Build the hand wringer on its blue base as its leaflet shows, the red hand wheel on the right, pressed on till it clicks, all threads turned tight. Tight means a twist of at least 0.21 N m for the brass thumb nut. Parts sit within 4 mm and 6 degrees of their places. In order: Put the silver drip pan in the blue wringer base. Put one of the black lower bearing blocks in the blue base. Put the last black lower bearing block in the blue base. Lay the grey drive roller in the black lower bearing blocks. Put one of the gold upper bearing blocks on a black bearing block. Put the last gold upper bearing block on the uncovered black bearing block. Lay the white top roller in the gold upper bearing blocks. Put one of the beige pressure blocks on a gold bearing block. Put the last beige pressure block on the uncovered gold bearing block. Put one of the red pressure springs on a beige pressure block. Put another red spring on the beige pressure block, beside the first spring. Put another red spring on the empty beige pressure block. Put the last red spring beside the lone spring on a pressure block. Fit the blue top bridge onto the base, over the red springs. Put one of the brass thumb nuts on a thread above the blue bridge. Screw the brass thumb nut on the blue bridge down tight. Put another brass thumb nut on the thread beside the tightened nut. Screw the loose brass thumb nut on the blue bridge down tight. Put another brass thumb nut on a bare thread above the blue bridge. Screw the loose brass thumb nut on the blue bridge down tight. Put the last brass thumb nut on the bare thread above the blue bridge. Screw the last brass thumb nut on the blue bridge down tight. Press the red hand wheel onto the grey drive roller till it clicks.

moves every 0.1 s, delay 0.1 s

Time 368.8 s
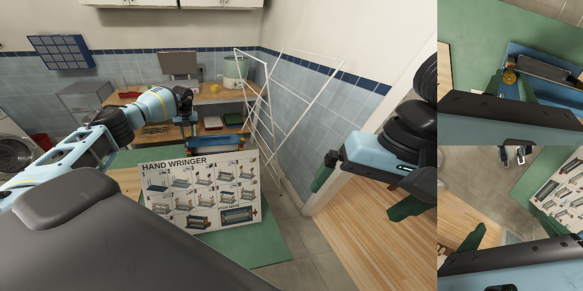C539 R564564285500600500411500546110e622543248 L464613402499600500595501530035e427556334 E527540

L500500500501448500500
L500499500501447501500
L500501500501447501500
L500500500501448500500
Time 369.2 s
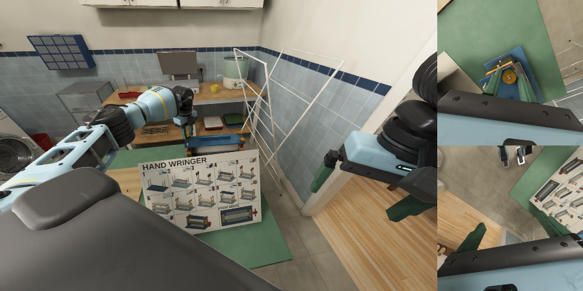C539 R564564285500600500411500546110e622543248 L464613402499600499546501589035e427556334 E527540

L500500500501448500500
L500500500501448500500
L500500500501451501500
L500500500501469501500
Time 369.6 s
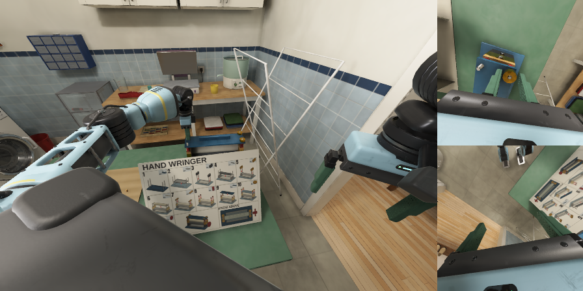C539 R564564285500600500411500546110e622543248 L464613402500600499472501596035e427557334 E527540

L501500500500489500500
hold
hold
L500500500500522500484
